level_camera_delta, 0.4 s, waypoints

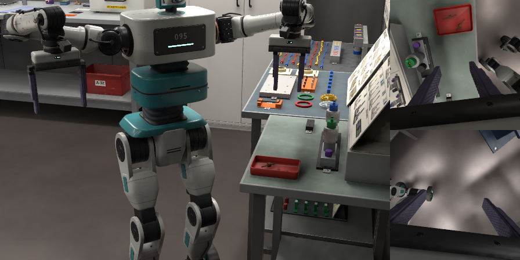R -401 525 1524, 0 100 0, -89 0 -45, 128. L 296 524 1691, 0 100 0, -97 0 25, 64. Base. Camera 771, 0 37 93, 100 1 0

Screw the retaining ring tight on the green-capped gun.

done
